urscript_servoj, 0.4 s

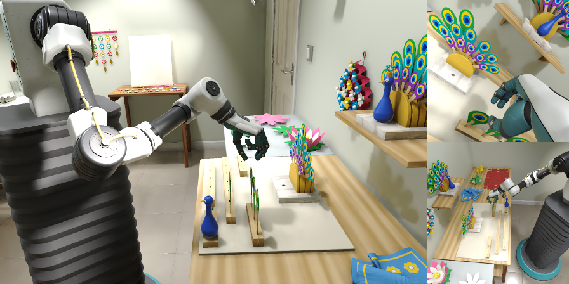R joints -12 42 121 7 -78 55, 396 -430 981, 7 -7 -100, 82 -57 10, 20, tips 15 29 124, 24 65 125, 6 64 125, -10 40 66, -21 39 59. Torso joints 444. Base. Camera -149 -1041 1332, 53 77 -35, 82 -57 -4
servoj([-0.2037, 0.7416, 2.1173, 0.1168, -1.3618, 0.9686])
rq_move(201)
set_thumb([0.015, 0.029, 0.124])
set_index([0.024, 0.065, 0.125])
set_middle([0.006, 0.064, 0.125])
set_ring([-0.010, 0.040, 0.066])
set_little([-0.021, 0.039, 0.059])
set_torso([0.444])
set_base([0.000, 0.000, 0.0000])

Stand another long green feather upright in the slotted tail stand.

servoj([-0.1888, 0.6654, 2.0895, 0.0569, -1.3693, 0.8996])
set_middle([0.006, 0.065, 0.126])
set_ring([-0.010, 0.040, 0.065])
set_base([0.000, 0.000, 0.0001])
